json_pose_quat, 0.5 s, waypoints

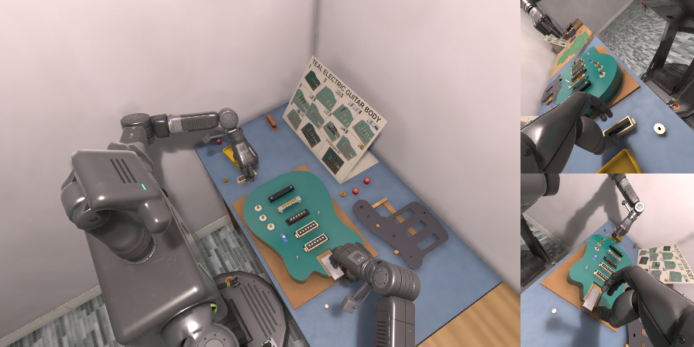R 378 -186 1013, 0 0 -100, -2 100 0, 27, tips 15 25 124, 23 67 126, 6 68 125, -10 41 66, -22 39 59. L 340 333 877, 0 0 -100, 2 100 0, 32, tips 15 -23 125, 23 -70 126, 6 -70 125, -10 -40 66, -21 -39 59. Base. Camera 126 -319 1890, 21 50 -84, 86 -51 -9
{"right": {"position": [0.378, -0.186, 1.013], "rotation": [0.000, 0.011, -1.000, 0.001], "gripper": 0.027, "thumb": [0.015, 0.025, 0.124], "index": [0.023, 0.067, 0.126], "middle": [0.006, 0.068, 0.125], "ring": [-0.010, 0.041, 0.066], "little": [-0.022, 0.039, 0.059]}, "left": {"position": [0.340, 0.333, 0.877], "rotation": [0.000, -0.008, -1.000, 0.001], "gripper": 0.032, "thumb": [0.015, -0.023, 0.125], "index": [0.023, -0.070, 0.126], "middle": [0.006, -0.070, 0.125], "ring": [-0.010, -0.040, 0.066], "little": [-0.021, -0.039, 0.059]}, "base": [0.000, 0.000, 0.000]}

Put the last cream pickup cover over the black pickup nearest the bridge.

{"right": {"index": [0.023, 0.068, 0.126], "ring": [-0.010, 0.040, 0.066], "little": [-0.021, 0.039, 0.060]}, "left": {"position": [0.341, 0.332, 0.847], "rotation": [-0.001, -0.015, -1.000, -0.001], "gripper": 0.033, "ring": [-0.010, -0.040, 0.065], "little": [-0.021, -0.039, 0.060]}}
